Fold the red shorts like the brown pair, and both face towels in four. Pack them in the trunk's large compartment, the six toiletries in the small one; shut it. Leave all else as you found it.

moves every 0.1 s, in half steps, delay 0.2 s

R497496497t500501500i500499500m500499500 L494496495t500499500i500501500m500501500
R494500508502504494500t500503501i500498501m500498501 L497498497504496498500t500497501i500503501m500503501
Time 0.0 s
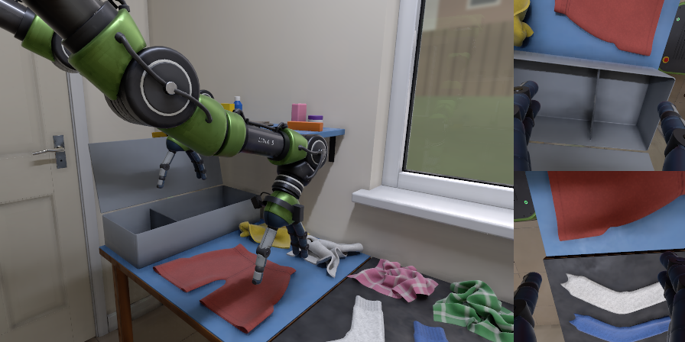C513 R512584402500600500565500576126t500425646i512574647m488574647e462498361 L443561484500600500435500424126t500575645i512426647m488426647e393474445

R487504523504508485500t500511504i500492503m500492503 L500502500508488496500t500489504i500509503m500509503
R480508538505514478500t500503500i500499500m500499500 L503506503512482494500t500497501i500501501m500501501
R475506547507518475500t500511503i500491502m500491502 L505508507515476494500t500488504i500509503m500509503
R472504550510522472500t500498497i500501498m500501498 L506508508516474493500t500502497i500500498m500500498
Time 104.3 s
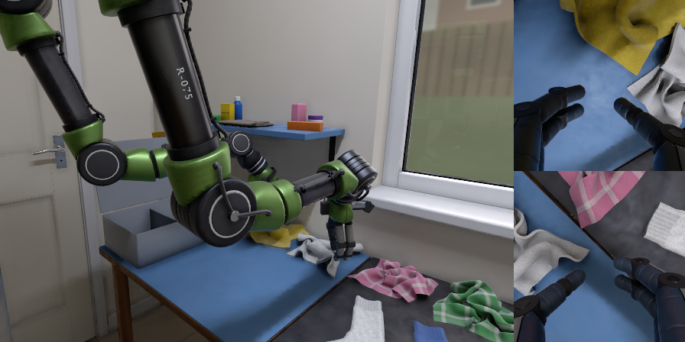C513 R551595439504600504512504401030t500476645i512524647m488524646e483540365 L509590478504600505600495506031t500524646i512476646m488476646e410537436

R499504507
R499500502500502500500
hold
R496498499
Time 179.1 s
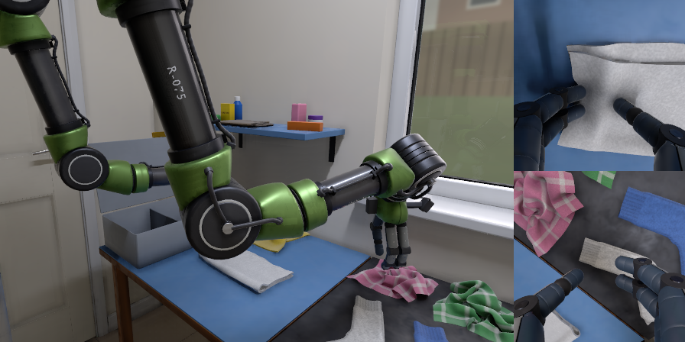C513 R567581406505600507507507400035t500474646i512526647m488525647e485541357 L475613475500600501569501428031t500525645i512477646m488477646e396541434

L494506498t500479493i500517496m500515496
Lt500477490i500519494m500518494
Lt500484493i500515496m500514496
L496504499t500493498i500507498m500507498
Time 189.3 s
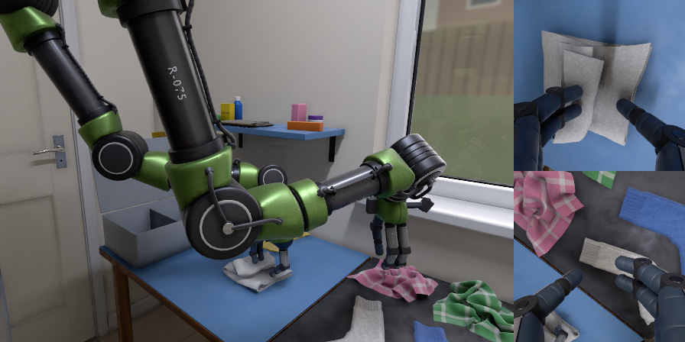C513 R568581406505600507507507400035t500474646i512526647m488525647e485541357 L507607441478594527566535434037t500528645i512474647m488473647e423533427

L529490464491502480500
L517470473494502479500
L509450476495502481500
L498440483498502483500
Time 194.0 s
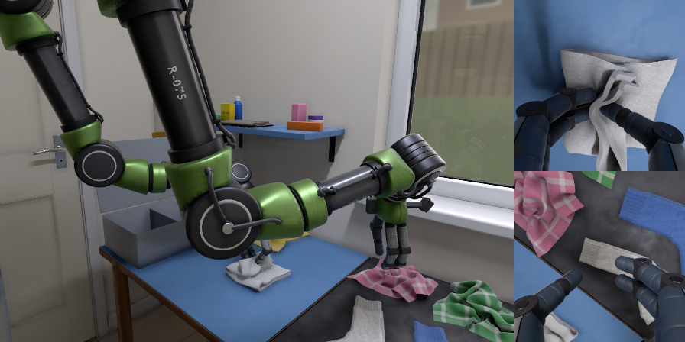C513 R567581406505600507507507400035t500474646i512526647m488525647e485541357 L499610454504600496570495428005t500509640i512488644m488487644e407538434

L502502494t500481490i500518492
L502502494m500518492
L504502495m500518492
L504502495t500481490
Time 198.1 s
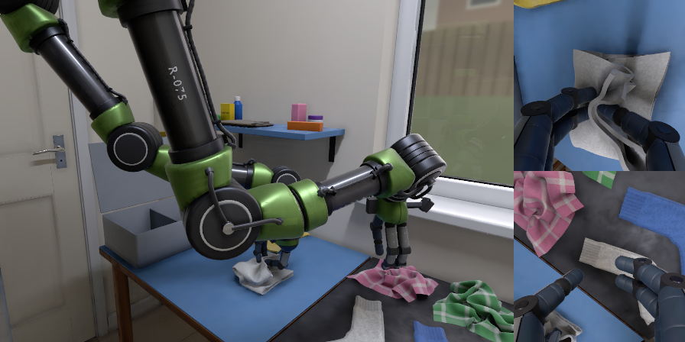C513 R567581406505600507507507400035t500474646i512526647m488525647e485541357 L505606446465586536561550439001t500507640i512489645m488489645e430528427

L488510511486500486500t500488495i500514494m500513494
L503508497489500488500t500502501i500502499m500502499
L510506488487500487500t500517504i500487501m500488501
L511502486486502486500t500513504i500492501m500492501
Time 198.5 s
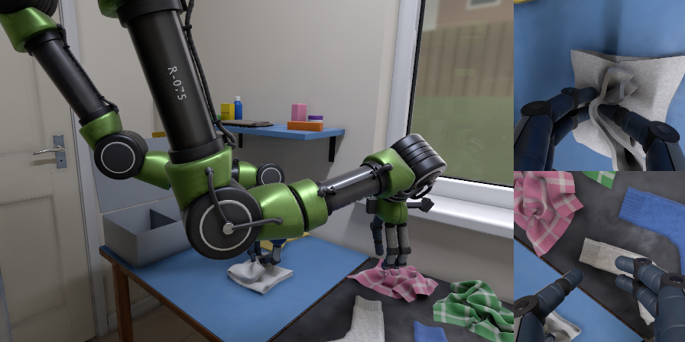C513 R568581406505600507507507400035t500474646i512526647m488525647e485541357 L502608450474593527566537434002t500508641i512489645m488489645e421533430

L507500488485500483500t500522504i500483501m500483501
L506498489485500483500t500513503i500494501m500494501
L506498489487500484500t500520501i500489500m500489500
L506498489489500486500t500520499i500490500m500490500
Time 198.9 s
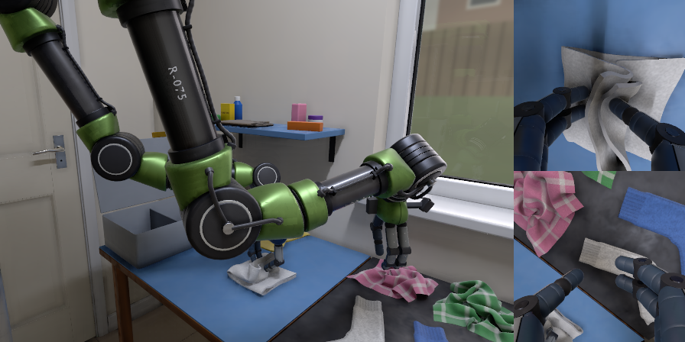C513 R568581406505600507507507401035t500474646i512526647m488525647e485541357 L504609448480596521567529432025t500521645i512479646m488479646e420534430

L511496486492502488500t500517498
L512498482t500504499
L516498477497500495500t500494500
L517498475499500494500t500490500i500508499m500508499
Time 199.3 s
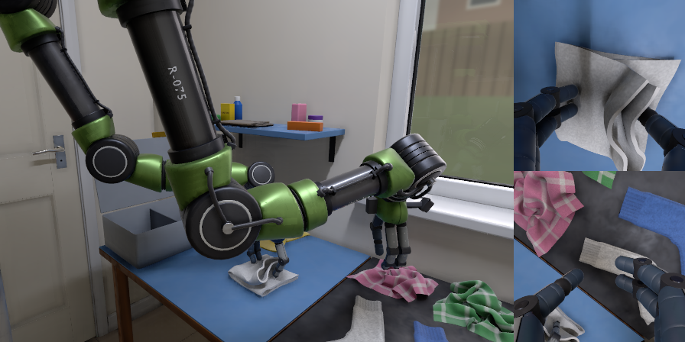C513 R567581406505600507507507400035t500474646i512526647m488525647e485541357 L506609446489598515569518430062t500545645i512466647m488466647e417535430

L520498472t500479497i500518497m500518497
L520498472501500496500t500472492i500526493m500526493
L524498471499500494500t500479494i500519495m500520495
L524498471499500494500t500491498i500511498m500511498
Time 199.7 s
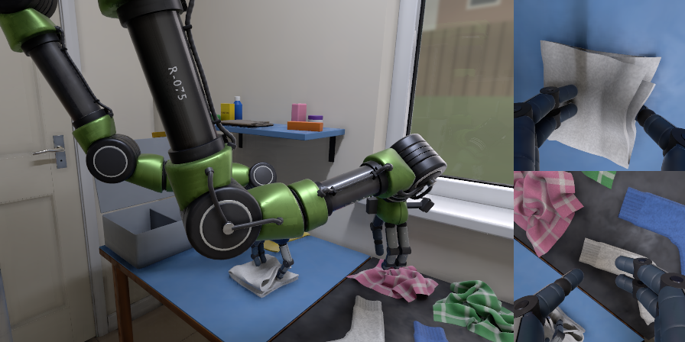C513 R568581406505600507507507400035t500474646i512526647m488525647e485541357 L509609442491599514570516430038t500531644i512475645m488475645e419535429

L524500468501500496500t500502503i500503502m500503502
L524498468502500494500t500505504i500499503m500499503
L524500468504500495500t500505504i500498503m500498503
L525498469504500495500
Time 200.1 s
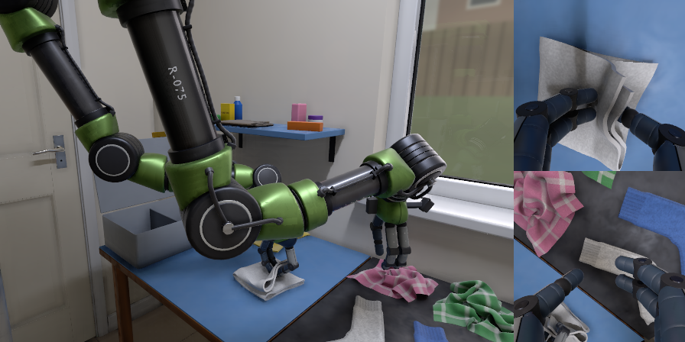C513 R568581406505600507507507400035t500474646i512526647m488525647e485541357 L513609437494599515570515430011t500517641i512490643m488490643e421533428

L525498469504500495500t500503501
L524500471504500495500t500502501i500500501m500500501
L523500472504500495500
L521500474504500495500i500500501m500500501
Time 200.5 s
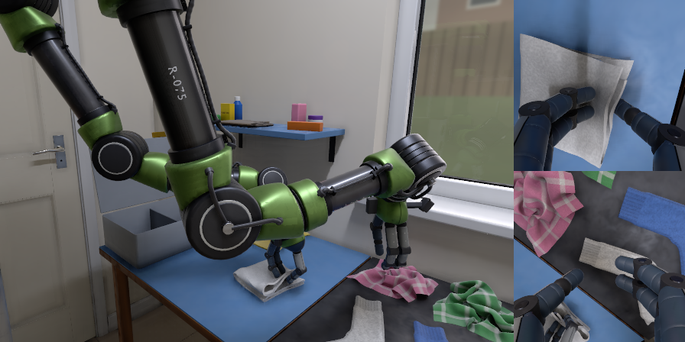C513 R568581406505600507507507400035t500474646i512526647m488525647e485541357 L518609433496599517570515430017t500522644i512487645m488488645e424532426

L519500474504500495500t500501501i500490501m500490501
L516500477t500509501i500482501m500482501
L511498483t500513500i500479500m500479500
L506498492
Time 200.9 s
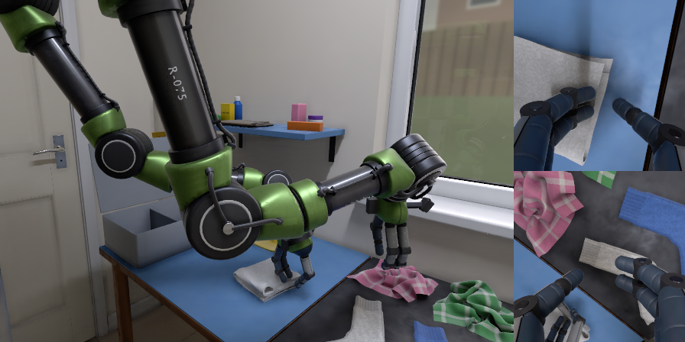C513 R568581406505600507507507400035t500474646i512526647m488525647e485541357 L521609429498598519571515431020t500523645i512486646m488486646e426531425

hold
hold
hold
hold
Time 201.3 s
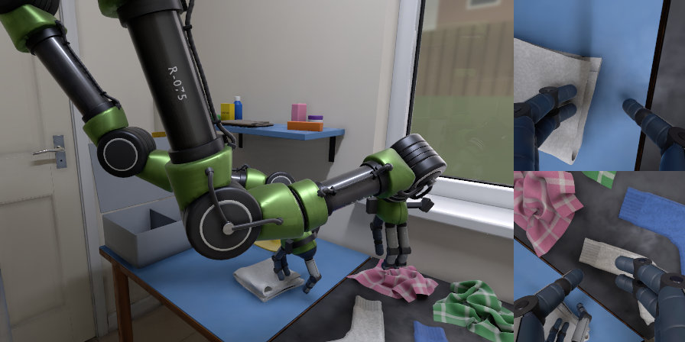C513 R568581406505600507507507400035t500474646i512526647m488525647e485541357 L523609427498598519571515431053t500536645i512466646m488466647e428530424

L492470507496504499500
L486446514490506497500t500495500i500504500m500504500
L473436530485508496500t500497500i500502500m500502500
L459446544484508497500t500493499i500505499m500506499
L438462563483510499500t500499500i500501500m500501500
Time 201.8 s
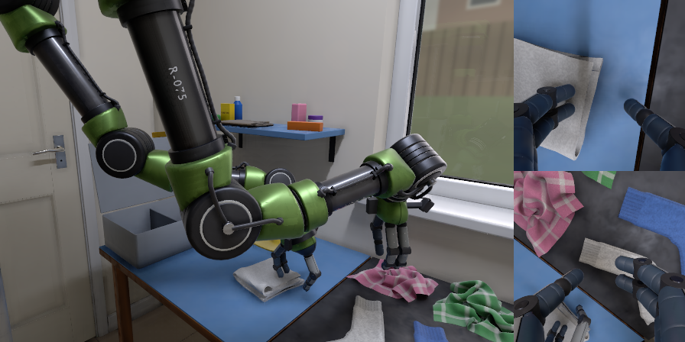C513 R568581406505600507507507401035t500474646i512526647m488525647e485541357 L522605428500599517569512429051t500534645i512466646m488467647e424532425

L424474578482510500500t500494499i500504499m500505499
L416486584483510502500t500501501i500500501m500499501
L418494582486508501500
L424504575490506502500t500503501
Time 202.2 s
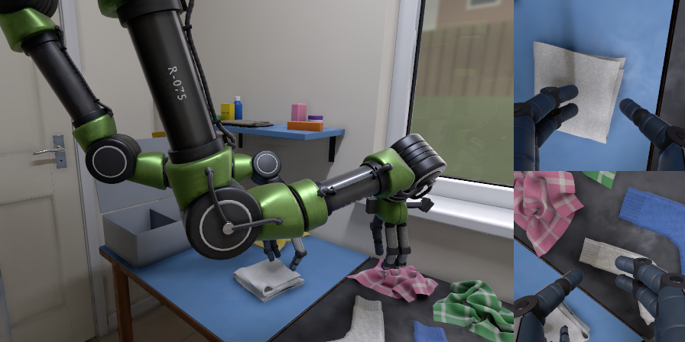C513 R567581406505600507508507401035t500474646i512526647m488525647e485541357 L513599438502600507566504425043t500530645i512470646m488470646e415536430

L433510564493504502500
L452510543
hold
L487502510499500502500
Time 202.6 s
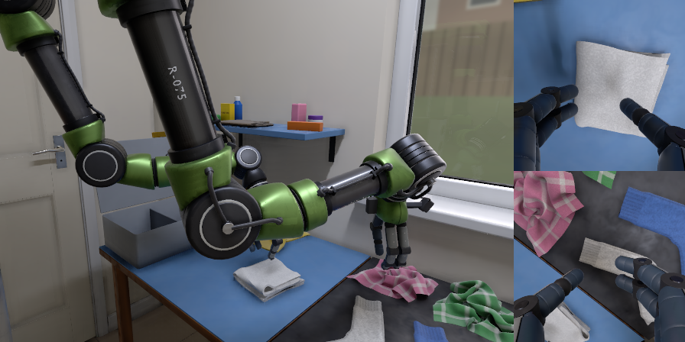C513 R568581406505600507507507400035t500474646i512526647m488525647e485541357 L501599449501600501563500423046t500532646i512469647m488469647e408538432

hold
hold
hold
hold
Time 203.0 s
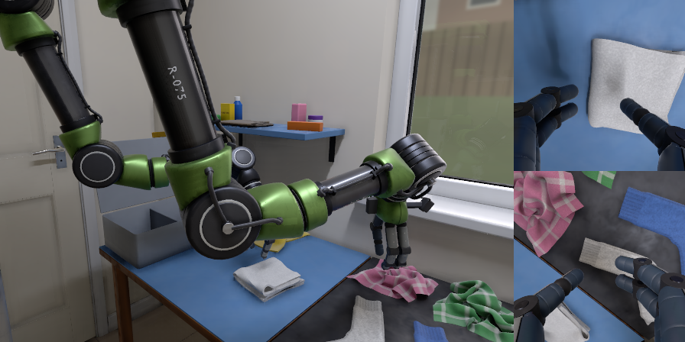C513 R568581406505600507507507400035t500474646i512526647m488525647e485541357 L499600451500600500563500422046t500532646i512469647m488469647e407539433

L497502500498500499500
L497508500
L497512500497500497500
L497514500497500497500
L497514500497500497500
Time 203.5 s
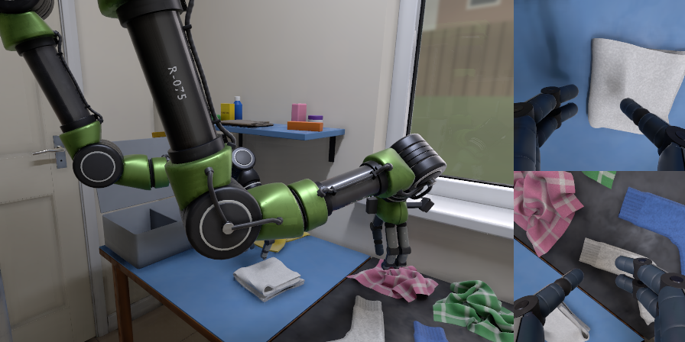C513 R568581406505600507507507400035t500474646i512526647m488525647e485541357 L499601451501600500563499422046t500532646i512469647m488469647e407539433

L497514500497500497500
L497514500497500497500
L497514500495500496500
L497516500
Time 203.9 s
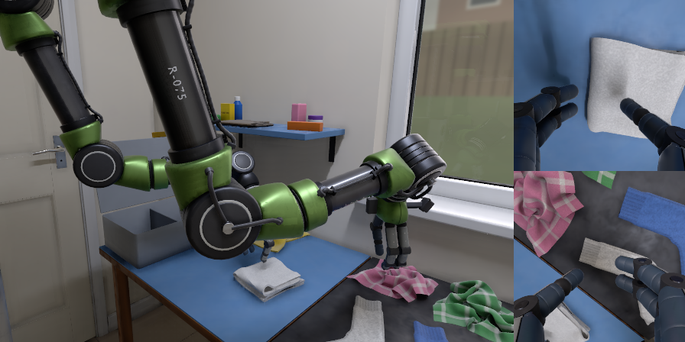C513 R568581406505600507507507400035t500474646i512526647m488525647e485541357 L499603451502600498563497422046t500532646i512469647m488469647e407539433

L497516500497500497500
L497514500497500497500
L497514500497500497500
L497514500497500497500
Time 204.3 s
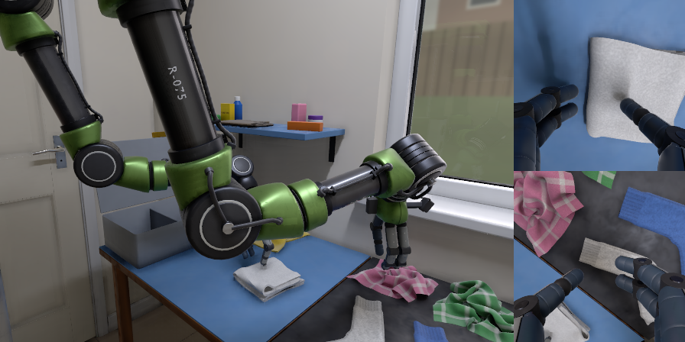C513 R568581406505600507507507400035t500474646i512526647m488525647e485541357 L499606451503600496563495422046t500532646i512469647m488469647e407539433

L497514500497500497500
L497514500495500496500
L497514500
L497514500
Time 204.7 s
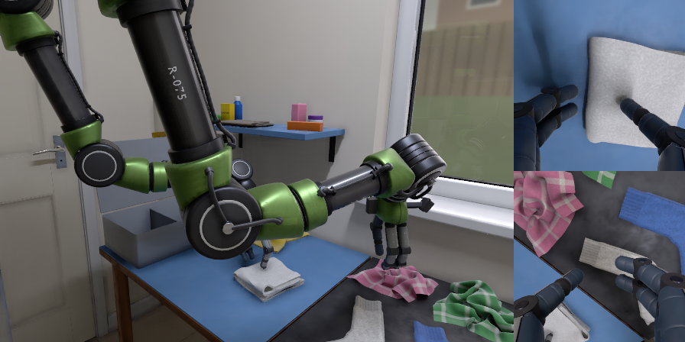C513 R568581406505600507507507400035t500474646i512526647m488525647e485541357 L499608451504600494563493423046t500532646i512469647m488469647e407538434

L497514500
L498514499
L498510499
L498506499
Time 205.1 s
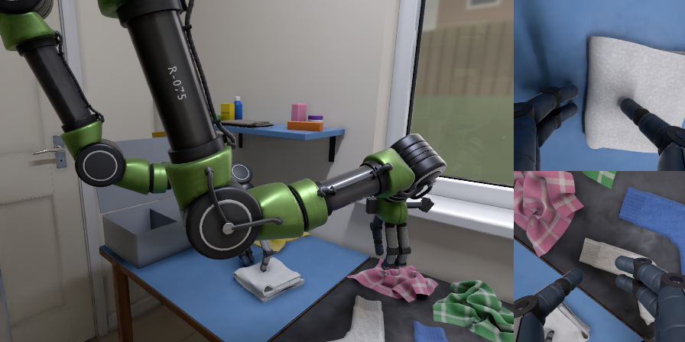C513 R568581406505600507507507400035t500474646i512526647m488525647e485541357 L499611451505600493563491423046t500532646i512469647m488469647e407538434

hold
hold
Lt500501500
hold
L497500500
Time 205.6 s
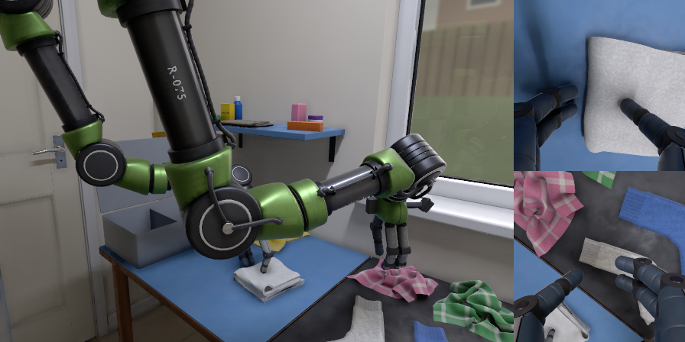C513 R568581406505600507507507400035t500474646i512526647m488525647e485541357 L499612451506600493563491423046t500532645i512469647m488469647e408538434

L497502500
hold
L498504499t500501500
L498504499
hold
L498504499
hold
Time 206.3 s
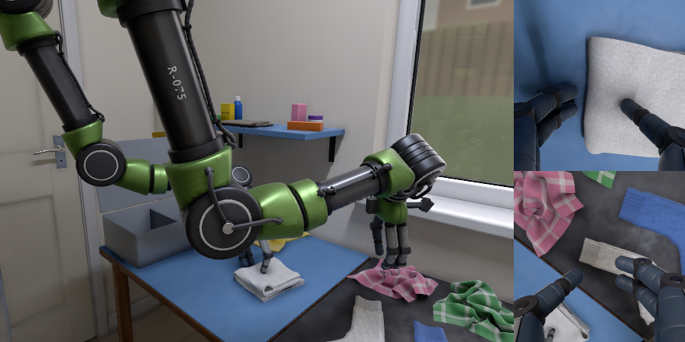C513 R567581406505600507507507400035t500474646i512526647m488525647e485541357 L499612451506600493563491423046t500532645i512469647m488469647e408538434

L497504500t500502501
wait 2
L498504499t500499500i500502500m500502500
Lt500493499i500506499m500506499
L500504497t500499500i500501500m500502500
Lt500490498i500508498m500508498
